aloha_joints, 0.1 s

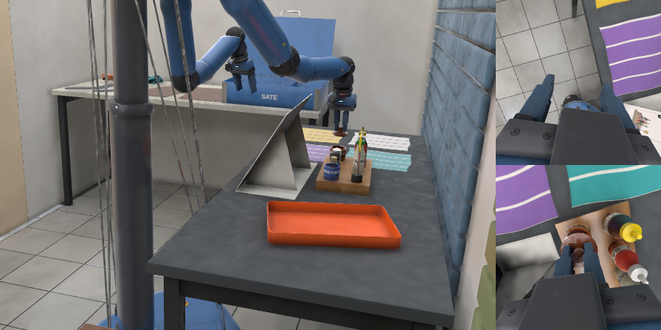R joints -22 39 50 4 -80 -24, 644 24 155, 13 12 -98, 71 -70 1, 18. L joints 31 2 121 2 -102 -5, 438 423 240, 31 15 -94, 43 -90 0, 68. Torso joints 806. Base. Camera -419 -1552 568, 39 87 -29, 92 -40 4
[0.542, 0.035, 2.106, 0.031, -1.788, -0.083, 0.73, -0.378, 0.687, 0.879, 0.065, -1.401, -0.422, 0.20, 0.806, 0.000, 0.000, 0.000]

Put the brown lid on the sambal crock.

[0.541, 0.035, 2.105, 0.031, -1.788, -0.083, 0.73, -0.378, 0.686, 0.876, 0.065, -1.398, -0.422, 0.14, 0.806, 0.000, 0.000, 0.000]
